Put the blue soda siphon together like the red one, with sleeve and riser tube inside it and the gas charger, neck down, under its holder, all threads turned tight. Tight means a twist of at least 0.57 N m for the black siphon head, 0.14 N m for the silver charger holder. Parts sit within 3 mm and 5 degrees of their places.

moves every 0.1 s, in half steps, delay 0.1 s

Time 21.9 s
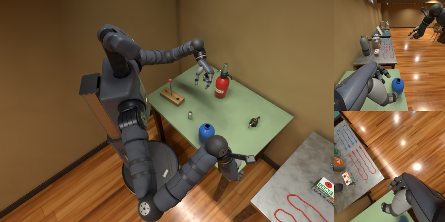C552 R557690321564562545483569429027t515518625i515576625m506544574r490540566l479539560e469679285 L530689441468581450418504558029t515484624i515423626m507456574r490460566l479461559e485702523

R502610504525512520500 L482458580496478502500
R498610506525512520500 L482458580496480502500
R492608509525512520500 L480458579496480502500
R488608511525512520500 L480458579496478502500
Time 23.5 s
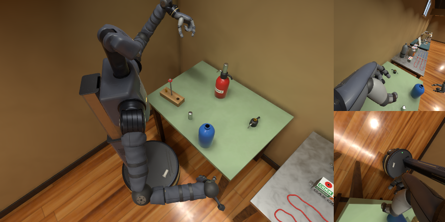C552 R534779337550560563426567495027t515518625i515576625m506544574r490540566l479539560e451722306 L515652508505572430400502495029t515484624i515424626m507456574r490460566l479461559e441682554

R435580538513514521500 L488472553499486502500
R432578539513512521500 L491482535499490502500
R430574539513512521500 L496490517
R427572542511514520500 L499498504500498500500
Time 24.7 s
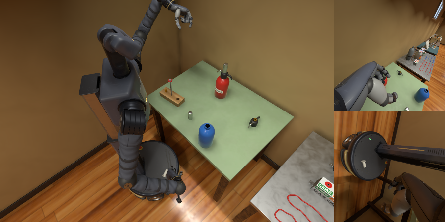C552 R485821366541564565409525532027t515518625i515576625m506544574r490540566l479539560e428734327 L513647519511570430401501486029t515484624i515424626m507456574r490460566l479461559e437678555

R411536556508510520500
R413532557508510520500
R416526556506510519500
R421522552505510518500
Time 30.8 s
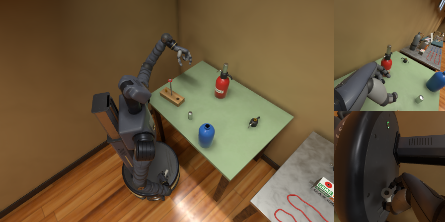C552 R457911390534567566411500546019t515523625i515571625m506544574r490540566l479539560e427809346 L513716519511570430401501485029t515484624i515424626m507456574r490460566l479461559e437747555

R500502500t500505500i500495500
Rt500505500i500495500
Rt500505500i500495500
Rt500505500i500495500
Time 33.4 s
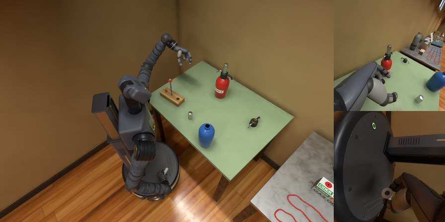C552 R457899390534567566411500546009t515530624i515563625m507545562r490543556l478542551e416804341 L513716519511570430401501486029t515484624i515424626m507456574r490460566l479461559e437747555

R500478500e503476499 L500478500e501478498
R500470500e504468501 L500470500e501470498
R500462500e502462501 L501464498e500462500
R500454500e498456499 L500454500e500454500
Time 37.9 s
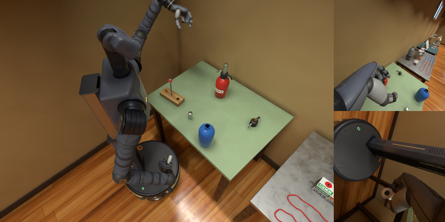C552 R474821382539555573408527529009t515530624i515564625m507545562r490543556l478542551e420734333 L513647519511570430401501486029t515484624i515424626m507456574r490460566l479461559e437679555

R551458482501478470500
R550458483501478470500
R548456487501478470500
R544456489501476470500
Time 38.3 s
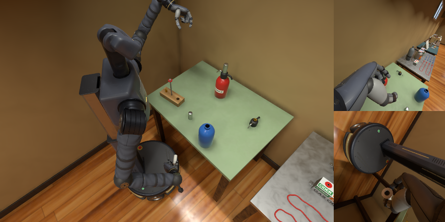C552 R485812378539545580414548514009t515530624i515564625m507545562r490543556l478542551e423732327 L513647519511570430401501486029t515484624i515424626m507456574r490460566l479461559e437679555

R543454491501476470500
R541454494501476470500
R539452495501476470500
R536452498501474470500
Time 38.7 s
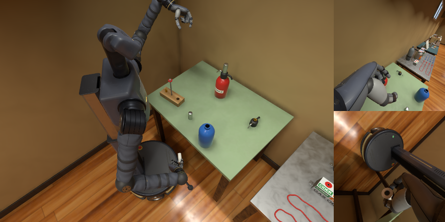C552 R494802376533537587425566500009t515530624i515564625m507545562r490543556l478542551e427731322 L513647519511570430401501486029t515484624i515424626m507456574r490460566l479461559e437679555

R534452499501474470500
R530454501502474472500
R530452501502474472500
R527452504502474472500
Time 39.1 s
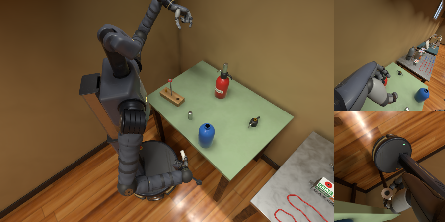C552 R501791376523530593443581488009t515530624i515564625m507545562r490543556l478542551e431729317 L513647519511570430401501486029t515484624i515424626m507456574r490460566l479461559e437679555

R524452504502474472500
R523454506502474472500
R523454506501474470500
R520454506502474472500
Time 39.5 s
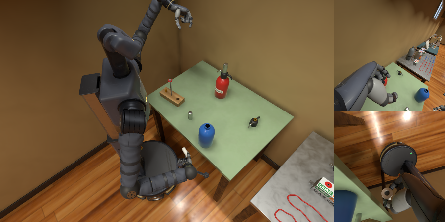C552 R506781377510525596464591480009t515530624i515564625m507545562r490543556l478542551e435727314 L513647519511570430401501486029t515484624i515424626m507456574r490460566l479461559e437679555

R517454507502474472500
R516456509502474472500
R516456509502472472500
R513456509502472472500
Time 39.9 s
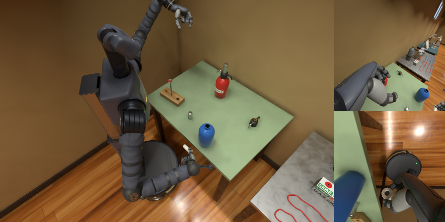C552 R509771379496524597488596476009t515530624i515564625m507545562r490543556l478542551e439725310 L513647519511570430401501486029t515484624i515424626m507456574r490460566l479461559e437679555

R512456508502472472500
R512458508501474474500
R512460508501474474500
R510460510500472471500
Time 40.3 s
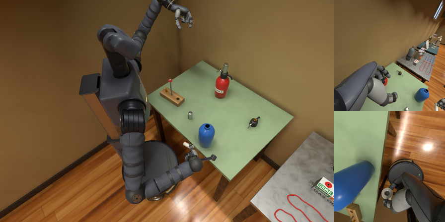C552 R512762381481525595513596477009t515530624i515564625m507545562r490543556l478542551e443723308 L513647519511570430401501486029t515484624i515424626m507456574r490460566l479461559e437679555

R510462510500472471500
R510462510502474472500
R509462508501474474500
R509462508502474472500
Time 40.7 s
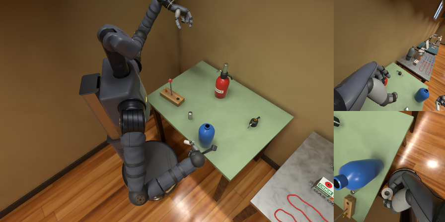C552 R513754383468530590536591482009t515530624i515564625m507545562r490543556l478542551e447722306 L513647519511570430401501485029t515484624i515424626m507456574r490460566l479461559e437679555

R510464507502474472500t502510498i502489497
R510464507500472471500
R510466510499472473500
R510468510502474472500
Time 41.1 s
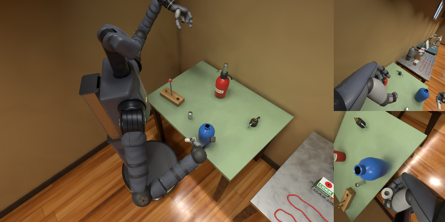C552 R515747384458538582557582492009t515530624i516563625m507545562r490543556l478542551e452720304 L513647519511570430401501486029t515484624i515424626m507456574r490460566l479461559e437678555

R512468508502474472500
R514466507500476471500
R514468507500476471500
R516468509500474471500
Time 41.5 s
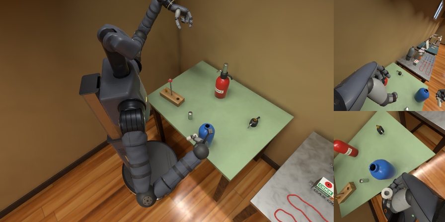C552 R517740385452547574573568505009t516530624i516563625m507545562r490543556l478542551e457719303 L513647519511570430401501485029t515484624i515424626m507456574r490460566l479461559e437678555

R517468507501474470500
R519468508501476470500
R520468509503476471500
R523468509503476471500
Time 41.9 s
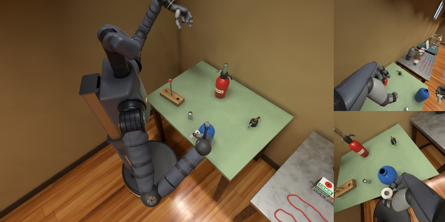C552 R521734387450558565584550520009t516530624i516563625m507545562r490543556l478542551e462718303 L513647519511570430401501485029t515484624i515424626m507456574r490460566l479461559e437678555

R526468508501478470500
R529468510503478468500
R530466513503478468500
R533466513504478469500
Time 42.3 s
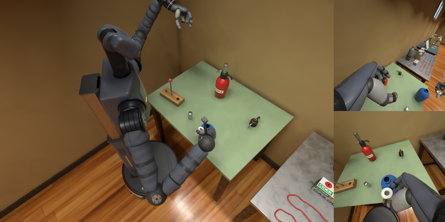C552 R526727388454568557588530536009t516530624i516563625m507545562r490543556l478542551e468717305 L513647519511570430401501485029t515484624i515424626m507456574r490460566l479461559e437678555

R533466513504480469500
R533468515504482469500
R533474520504484473500
R525490527504488481500
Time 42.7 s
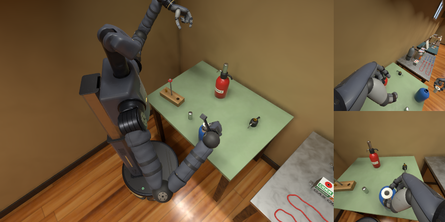C552 R534721391462576553586508550009t516530624i516563625m507545562r490543556l478542551e475717308 L513647519511570430401501485029t515484624i515424626m507456574r490460566l479461559e437678555

R518506534502492487500e520518531
R511518537e512520532
R507524536
R504522529
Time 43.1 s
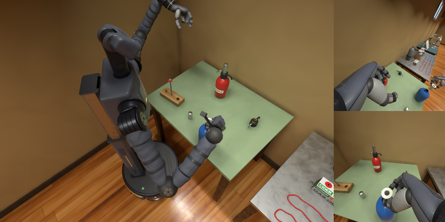C552 R538721398467579551583499556009t516530624i516563625m507545562r490543556l478542551e480720314 L513647519511570430401501485029t515484624i515424626m507456574r490460566l479461559e437678555

R502516518
R502508508
hold
hold
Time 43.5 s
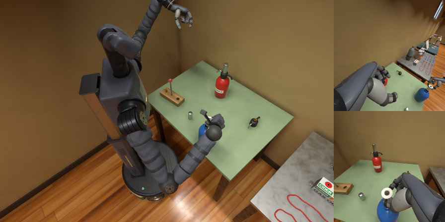C552 R539725402467579551583499555009t516530624i516563625m507545562r490543556l478542551e480722317 L513647519511570430401501485029t515484624i515424626m507456574r490460566l479461559e437679555

hold
R497500501
R496500499501500498500
R496504499
R496510499503500499500
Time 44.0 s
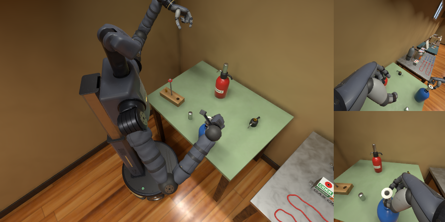C552 R539725402467579552583498555009t516530624i516563625m507545562r490543556l478542551e480722317 L513647519511570430401501486029t515484624i515424626m507456574r490460566l479461559e437679555

R498518499
R498524499
R500532500
R500534500
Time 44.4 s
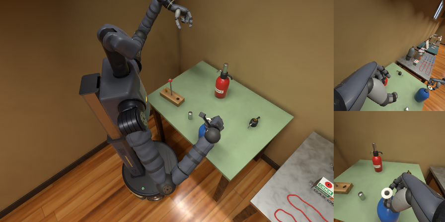C552 R538729402467579552583498555009t516530624i516563625m507545562r490543556l478542551e477724316 L513647519511570430401501486029t515484624i515424626m507456574r490460566l479461559e437679555

R500534500
R500532500
R500522500
R499514502t500508498i501492498
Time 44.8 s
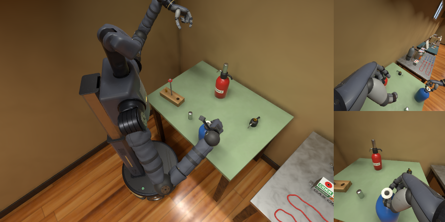C552 R538736402467579553583498555009t516530624i516563625m507545562r490543556l478542551e475725317 L513647519511570430401501486029t515484624i515424626m507456574r490460566l479461559e437679555

R500506500t500503499i500497499
Rt500499500i500501500
Rt500498500i500502500
Rt500497500i500503500
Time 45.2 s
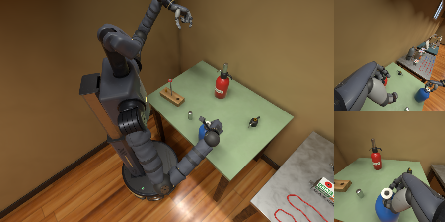C552 R538737402467579553583497555011t515529624i515565625m507545562r490543556l478542551e474726317 L513647519511570430401501485029t515484624i515424626m507456574r490460566l479461559e437679555

Rt500496500i500504500
Rt500488500i500512500m500499505r500498504l500499504
Rm500498507l500499503
Rm500499508r500498507l501498505
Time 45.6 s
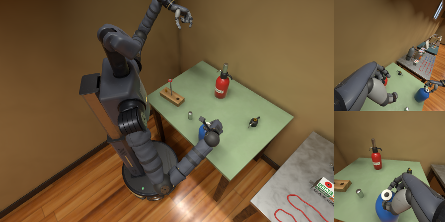C552 R538737402467579553583498555024t515520624i515574625m507544565r490542558l478541553e474726317 L513647519511570430401501486029t515484624i515424626m507456574r490460566l479461559e437679555

Ri500502500m500500506r500500504l500499502
Rm500500505r500500504l500500502
R500492500l500500502
R500480500r500500502
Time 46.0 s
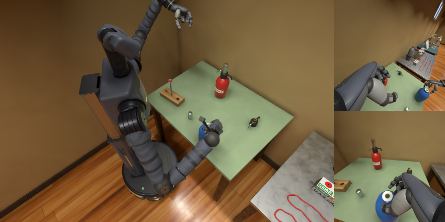C552 R538737402467579552583498555030t515516624i515578625m507543573r490541564l478540556e474726317 L513647519511570430401501486029t515484624i515424626m507456574r490460566l479461559e437679555

R495466511
R486454527500498500500t500505500i500496500r500499502l501499502
R474450552498494499500t500508500i500492500
R465450573497492501500t500505500i500496500m500500499r500499500
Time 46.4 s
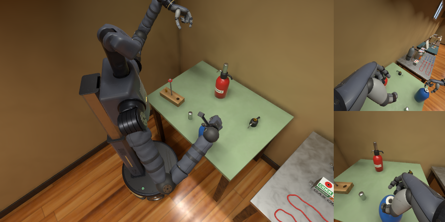C552 R536729406467579552583497556026t515518624i515576625m507543574r490540566l479539558e477725318 L513647518511570430401501486029t515484624i515424626m507456574r490460566l479461559e437679555

R460454584499494502500i500498500m499500500
R457458587500494500500t500504500i500495500
R453466589500494500500i500495500m500500501e539516570
R452472591500492500500t500501500i500498500e536516578
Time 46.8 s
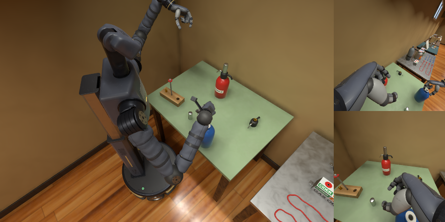C552 R528720424464579549580498560018t515523624i515570625m506543574r490540566l479539559e486726328 L513647519511570430401501485029t515484624i515424626m507456574r490460566l479461559e437679555

R454478592498492499500t500505499i500496499m500501500e534512581
R454482592498494499500t500502500i500499500r500500501
R453488594500494500500t500503499i500496499r500501500
R452492595500494500500t500506499i500493499m500500497r500501498l500501498
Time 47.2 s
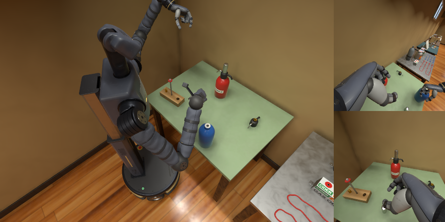C552 R517716444462580547577499564013t515527624i516567625m506544574r490540566l479539559e493729345 L513647519511570430401501485029t515484624i515424626m507456574r490460566l479461559e437678555

R452496595500494500500t499499500i499501500m500500501r500501500l500500501e533484566
R453502594500494500500r500500501l500500501e547468549
R454508592498492499500m500500502e534476557
R454512592500492500500e507492575
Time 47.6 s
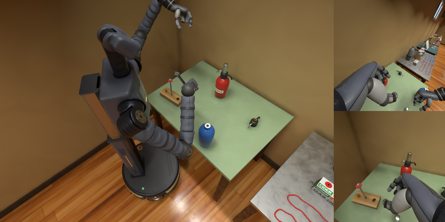C552 R507716464460580544573499568013t515527624i515567625m506544574r490541566l479539559e500726359 L513647519511570430401501485029t515484624i515424626m507456574r490460566l479461559e437678555

R453516594500494500500e492500579
R454522592500494500500e490498575
R454528592500494500500e508480563
R455532588500494500500e527462552
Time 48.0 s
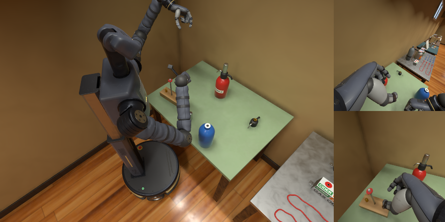C552 R497720484457581541569500572014t515526624i515567625m506544574r490540566l479539560e501725376 L513647519511570430401501486029t515484624i515424626m507456574r490460566l479461559e437678555

R459538581500494500500e536450546
R465540573500494500500e533450544
R474532555e524458536
R484522535500498500500e516468526
